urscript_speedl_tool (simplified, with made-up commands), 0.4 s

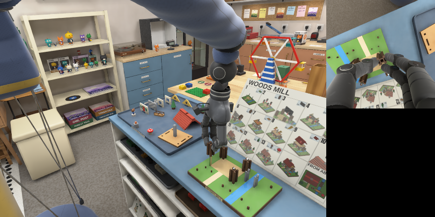R 148 428 597, -6 100 3, -19 -5 98, 8, tips 0 -16 176, 15 18 178, -15 12 176. Camera 544, -3 43 90, 100 7 0

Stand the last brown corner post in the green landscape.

speedl(in_tool([-0.002, -0.001, 0.024, 0.00, 0.00, 0.00]), a=5)
rq_move(255)
set_thumb([0.000, 0.000, 0.000])
set_index([0.000, 0.000, 0.000])
set_middle([0.000, 0.000, 0.000])
